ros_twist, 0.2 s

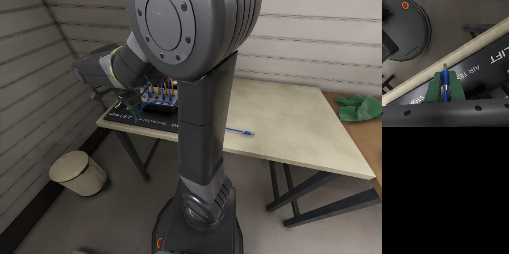R 269 332 105, 2 -3 -100, 48 88 -1, 13. Base. Head 13 48. Camera -93 19 506, 65 15 -74, 23 -97 0

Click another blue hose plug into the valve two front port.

twist: {linear: {x: 0.144, y: 0.009, z: 0.040}, angular: {x: -0.24, y: -0.52, z: 0.41}}
gripper: {position: 0.000}
cmd_vel: {linear: {x: 0.000, y: 0.000}, angular: {z: 0.00}}
head: {pan: 0.00, tilt: 0.00}
